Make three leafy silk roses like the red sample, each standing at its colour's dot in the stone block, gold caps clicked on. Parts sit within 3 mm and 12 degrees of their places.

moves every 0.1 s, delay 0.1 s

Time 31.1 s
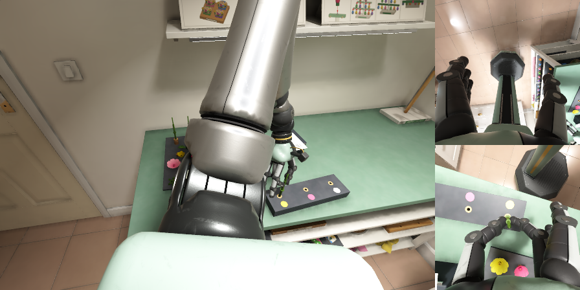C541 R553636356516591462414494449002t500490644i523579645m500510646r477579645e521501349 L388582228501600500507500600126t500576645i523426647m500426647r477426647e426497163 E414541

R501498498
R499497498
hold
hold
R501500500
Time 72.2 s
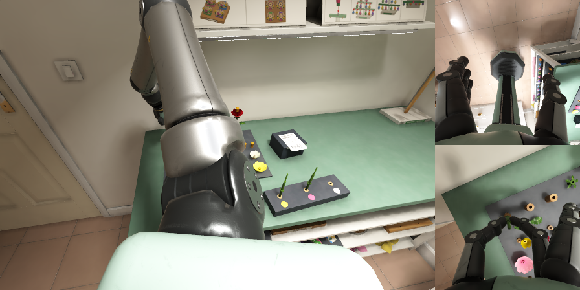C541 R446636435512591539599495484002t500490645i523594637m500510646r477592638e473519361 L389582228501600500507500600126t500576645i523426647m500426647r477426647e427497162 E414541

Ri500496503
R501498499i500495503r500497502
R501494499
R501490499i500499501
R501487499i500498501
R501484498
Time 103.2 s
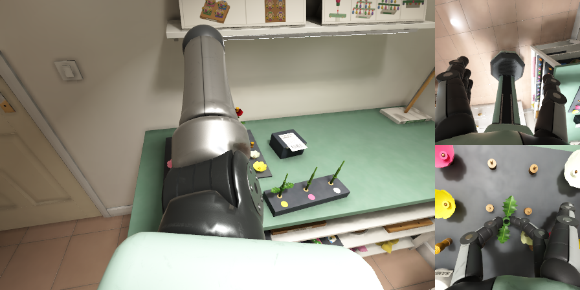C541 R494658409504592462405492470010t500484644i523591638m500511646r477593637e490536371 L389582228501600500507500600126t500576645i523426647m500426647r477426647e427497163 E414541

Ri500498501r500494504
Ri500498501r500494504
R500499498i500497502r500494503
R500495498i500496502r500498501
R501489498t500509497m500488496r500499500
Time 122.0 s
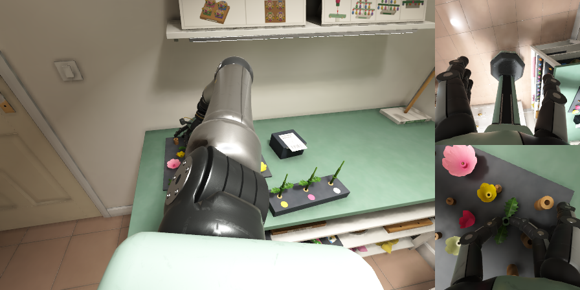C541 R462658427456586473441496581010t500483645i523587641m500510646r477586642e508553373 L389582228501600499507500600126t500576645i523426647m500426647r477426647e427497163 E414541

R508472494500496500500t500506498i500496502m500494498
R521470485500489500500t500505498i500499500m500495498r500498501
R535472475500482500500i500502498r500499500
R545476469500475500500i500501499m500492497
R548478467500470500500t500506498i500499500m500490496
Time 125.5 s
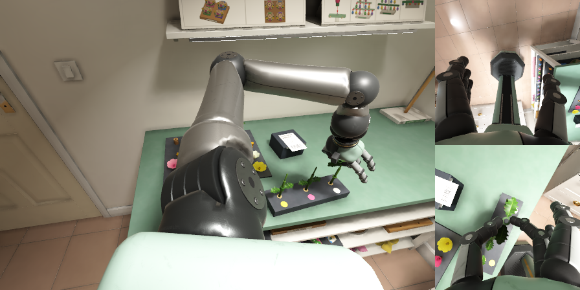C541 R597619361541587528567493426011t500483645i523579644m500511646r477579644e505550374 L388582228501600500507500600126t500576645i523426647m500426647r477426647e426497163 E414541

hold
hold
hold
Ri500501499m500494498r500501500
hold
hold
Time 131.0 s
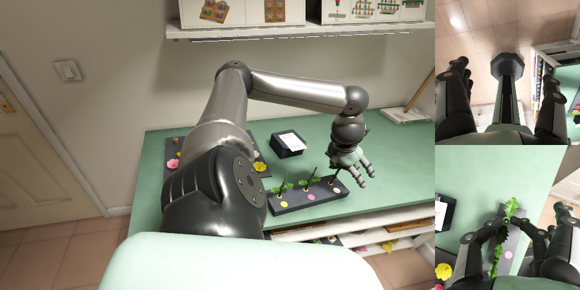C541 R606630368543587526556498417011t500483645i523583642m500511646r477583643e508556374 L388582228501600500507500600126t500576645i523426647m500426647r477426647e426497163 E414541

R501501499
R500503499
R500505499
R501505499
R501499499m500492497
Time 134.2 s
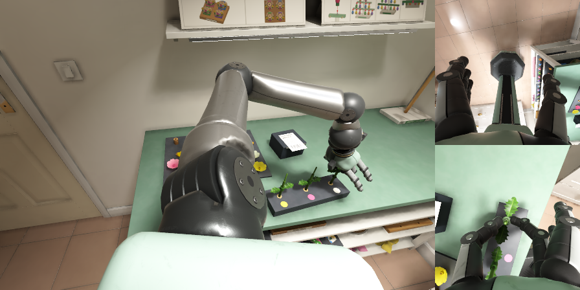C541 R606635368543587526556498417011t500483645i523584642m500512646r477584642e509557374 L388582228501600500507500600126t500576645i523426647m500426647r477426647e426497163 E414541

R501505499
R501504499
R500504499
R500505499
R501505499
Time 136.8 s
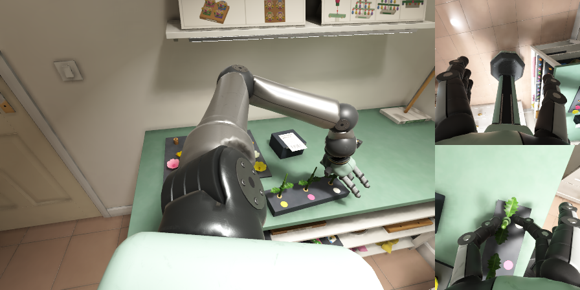C541 R606642368543587526556498417023t500478646i523592637m500519647r477592637e509558374 L388582228501600500507500600126t500576645i523426647m500426647r477426647e426497163 E414541

Ri500508494r500507495
Ri500505496r500504497
Rr500502498
hold
Ri500502498r500501499
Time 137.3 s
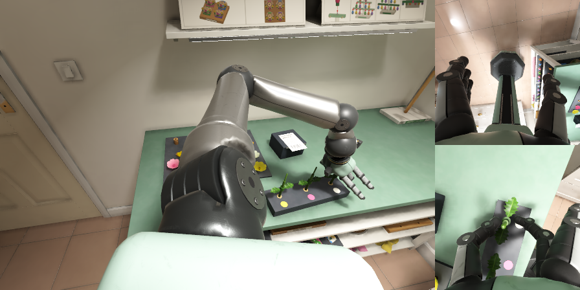C541 R606642368543587526556498417024t500478645i523601631m500520647r477601630e509558374 L388582228501600500507500600126t500576645i523426647m500426647r477426647e426497163 E414541

Rr500504497
R500497499t500498500m500502500
R497488497t500495500m500505500r500502498
R493475494500501500500
R488461492500505501500
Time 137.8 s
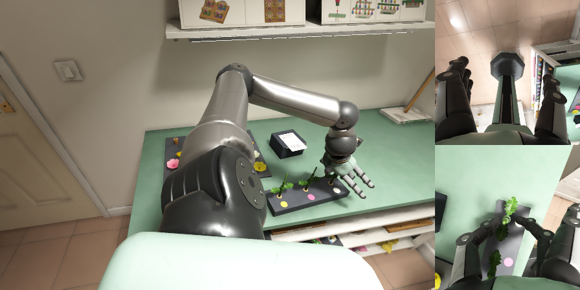C541 R605639367543587526556497417030t500476645i523601631m500523647r477603629e509557374 L388582228501600500507500600126t500576645i523426647m500426647r477426647e426497163 E414541

R482453492500510501500e475474500
R470456498499514502500e458462497
R457465506499517503500e443454491
R448478514499521503500e433453483
R444492518499524504500e437456476
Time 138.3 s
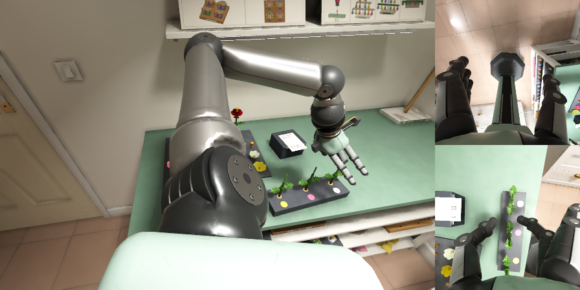C541 R589618367545588516535498406034t500473645i523601631m500525647r477603629e490540372 L388582228501600500507500600126t500576645i523426647m500426647r477426647e426497163 E414541

R442498521499526504500e446460472
R442499521499528504500
R442500520499529504500
R442502517500530505500
R440506513501532505500
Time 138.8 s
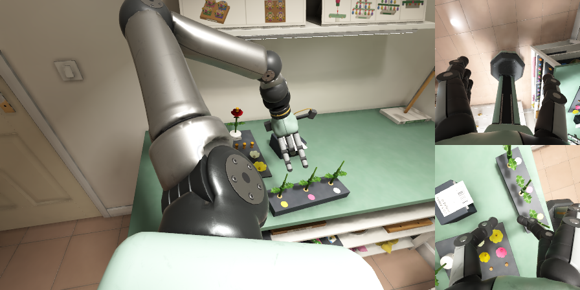C541 R558618377541591492486498401034t500473645i523601631m500525647r477603629e464522359 L389582228501600500507500600126t500576645i523426647m500426647r477426647e427497163 E414541

R441508508501532505500e494482486
R443511502502532505500e500484489
R443514498503533504500
R442515495503533504500
R443515494503532504500
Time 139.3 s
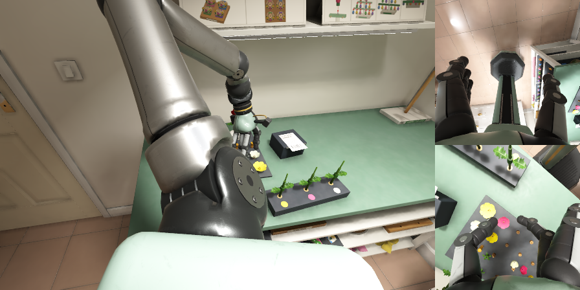C541 R525624379525594476432499427034t500473645i523601631m500525647r477603629e461511351 L389582228501600500507500600126t500576645i523426647m500426647r477426647e427497163 E414541

R443515494503531504500e511486495
R444516494503531503500e510489496
R442516494504530503500e510490496
R442515494504528502500e508492496
R442515493503526502500e505495498
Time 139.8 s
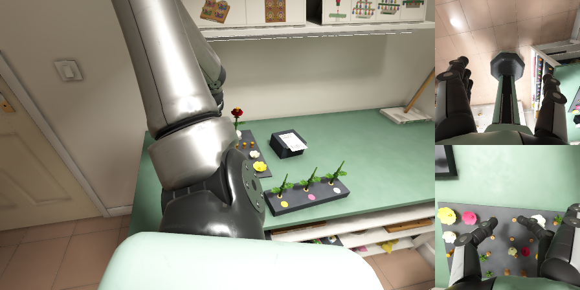C541 R496632377507596473405499469034t500473645i523601631m500525647r477603629e467503348 L389582228501600500507500600126t500576645i523426647m500426647r477426647e427497163 E414541

R442515493503524501500e502498500
R443515494503521501500e511498504
R444516494503519501500e524500511
R449516494502515501500e529506517
R458516495502511500500e523513519
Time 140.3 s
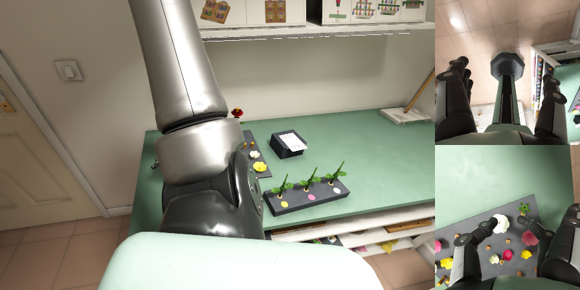C541 R461642374495598478401498514034t500473645i523601631m500525647r477603629e473502349 L389582228501600500507500600126t500576645i523426647m500426647r477426647e427497163 E414541

R476516496501506500500e510516516
R489515498
R498509499
hold
R501499499
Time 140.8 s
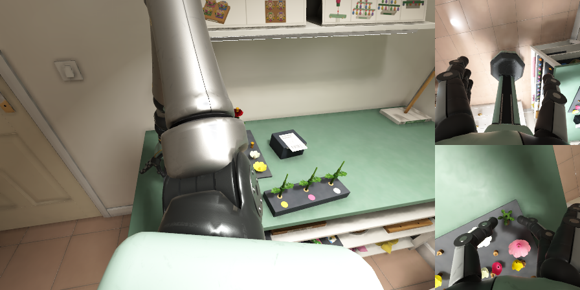C541 R452649372494598480402499522034t500473645i523601631m500525647r477603629e478508356 L389582228501600500507500600126t500576645i523426647m500426647r477426647e427497162 E414541

hold
R501499499
hold
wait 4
R502492499491507503500
R504487500482512505500
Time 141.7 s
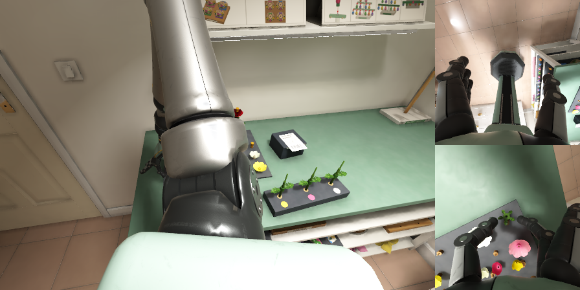C541 R452649373494598480402498521034t500473645i523601631m500525647r477603629e478508356 L389582228501600500507500600126t500576645i523426647m500426647r477426647e427497163 E414541

R505495500485509505500
R503505499493504502500
R501506498497502501500
R500503499
hold
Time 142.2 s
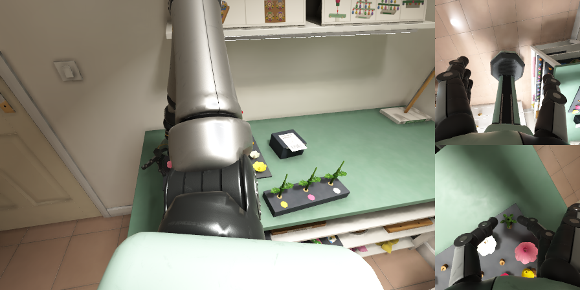C541 R452648372485591463406498534034t500473645i523601631m500525647r477603629e488514361 L389582228501600499507500600126t500576645i523426647m500426647r477426647e427497162 E414541

R501499499
hold
hold
hold
hold
hold
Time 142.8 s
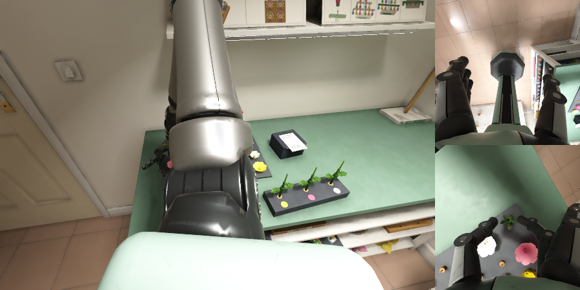C541 R452648372484591462406498535034t500473645i523601631m500525647r477603629e488514362 L389582228501600500507500600126t500576645i523426647m500426647r477426647e427497163 E414541

R500503499
R500509499
R500514499
R501516499
R501515499
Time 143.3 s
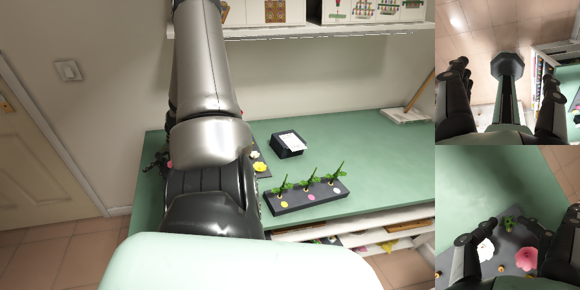C541 R452653372484591462406498534034t500473645i523601631m500525647r477603629e488517364 L389582228501600500507500600126t500576645i523426647m500426647r477426647e427497163 E414541

R501512499e494511504
R501507499e494507502
R501503499e497505502
R500500499e500503502
Re500502501
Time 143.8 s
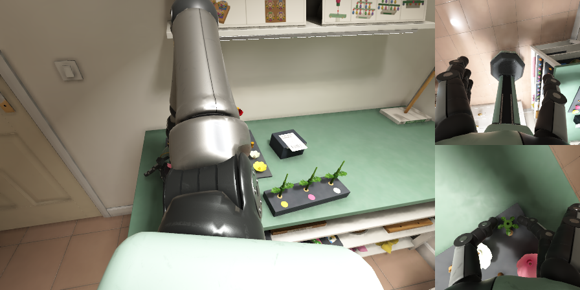C541 R452658372484591462406498535034t500473645i523601631m500525647r477603629e486522366 L389582228501600500507500600126t500576645i523426647m500426647r477426647e427497163 E414541

hold
R501499499
Rt500501500i500502498m500498500
Rt500505500m500495500
Rm500495500
Rm500495500
Rt500504500m500495500
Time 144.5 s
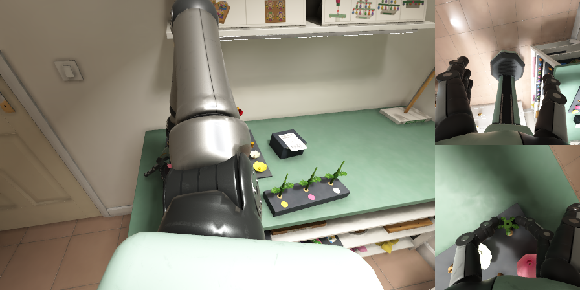C541 R452658372484591462406498535026t500477645i523600631m500521647r477603629e486522366 L389582228501600500507500600126t500576645i523426647m500426647r477426647e427497163 E414541

Rt500504500m500495500
Rt500504500m500495500
Rt500504500m500494500
Rt500501500i500502498m500496499r500499501
R501500499t500502499i500499500m500495497r500495504
Rt500505499i500498501m500493497r500494505
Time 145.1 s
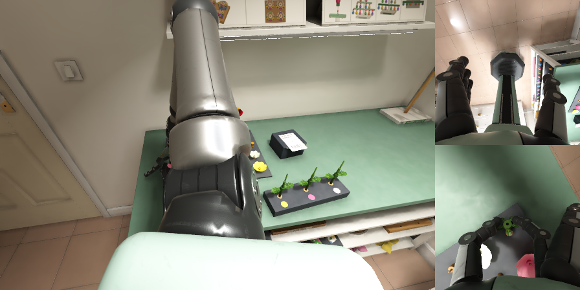C541 R452658372484591462406498535018t500480645i523600632m500516647r477603629e486522366 L389582228501600500507500600126t500576645i523426647m500426647r477426647e427497163 E414541

R501500499500499499500i500499501r500494505
Ri500501500r500494505
Rt500504499i500501499r500494504
hold
Ri500498501
Ri500497502r500499501
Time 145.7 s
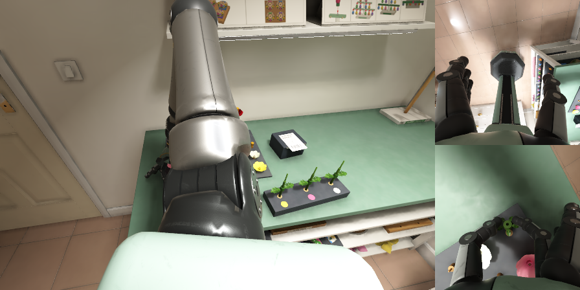C541 R452658372485591462406499534017t500481645i523594636m500515647r477592638e486522366 L389582228501600500507500600126t500576645i523426647m500426647r477426647e427497163 E414541

Ri500496503
hold
Rt500503499i500498501m500495499
Rt500501500i500501499m500498500
Rt500499500m500501500r500500499
hold
Rt500499500
Rt500499500m500501500r500501500
Rt500498500m500502500r500501500
hold
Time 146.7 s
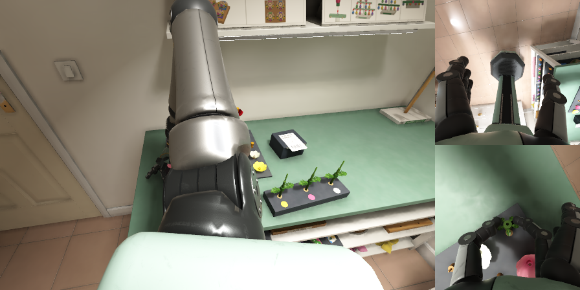C541 R452658372485591462406499534020t500480645i523593637m500517647r477592637e486522366 L389582228501600500507500600126t500576645i523426647m500426647r477426647e427497163 E414541

Rt500497500
R500500499500500499500
R500500499499501497500
hold
R501500499500500499500
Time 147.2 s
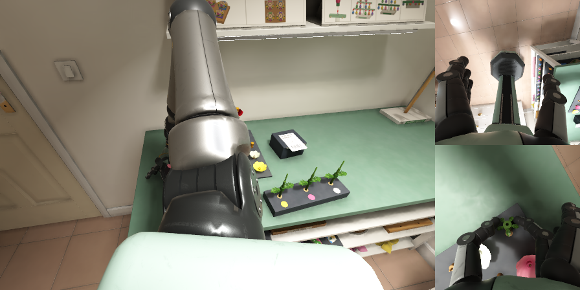C541 R452658372487591461406502534023t500478645i523593637m500519647r477592637e485523366 L389582228501600500507500600126t500576645i523426647m500426647r477426647e427497163 E414541

hold
hold
Rt500503500i500510492m500496500r500511492
Rt500505500m500495500
hold
Rt500502500m500494500
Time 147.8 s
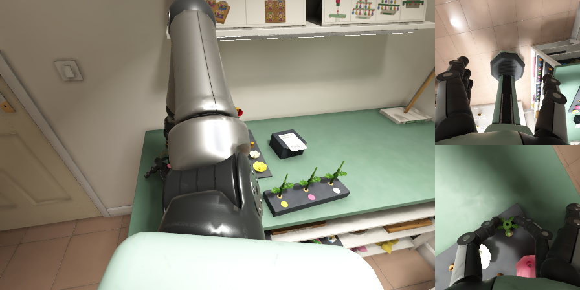C541 R452658372488592462406502534021t500479645i523600631m500518647r477600631e485523366 L389582228501600500507500600126t500576645i523426647m500426647r477426647e427497163 E414541

Rt500502499i500500501m500495498r500501499
Rt500503499i500495504m500494498r500498501
Rt500504499i500494505m500492497r500497502
Rm500493498r500497502
hold
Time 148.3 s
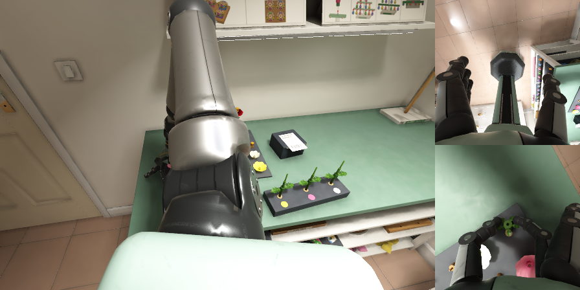C541 R452658372488592462406502534019t500481645i523597634m500517647r477597634e485523366 L389582228501600500507500600126t500576645i523426647m500426647r477426647e427497163 E414541

Ri500502498r500502499
hold
Rt500502499i500502499m500496499r500502499
Rt500500499i500501499m500499500r500499501
Rt500499500m500501500
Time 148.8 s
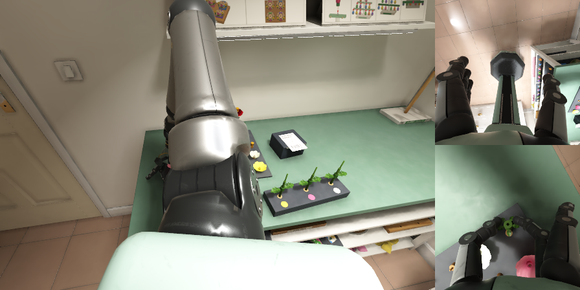C541 R452658372488592462406502534018t500481645i523592638m500517647r477596635e485523366 L389582228501600500507500600126t500576645i523426647m500426647r477426647e427497163 E414541

Rt500499500
Rt500499500i500498502m500502500
Rt500498500m500502500
R501500499500500499500m500503500
R500500499499500498500t500498500i500501499
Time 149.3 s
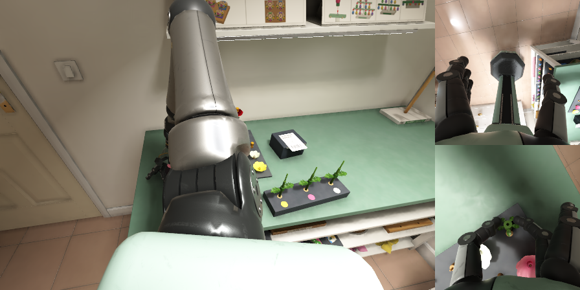C541 R452658372488592461406502534021t500480645i523592638m500518646r477594636e485523366 L389582228501600500507500600126t500576645i523426647m500426647r477426647e427497163 E414541

R500500499499500497500i500502498m500503501
Ri500502499
Rt500501500i500502499
Rt500501500m500504502
hold
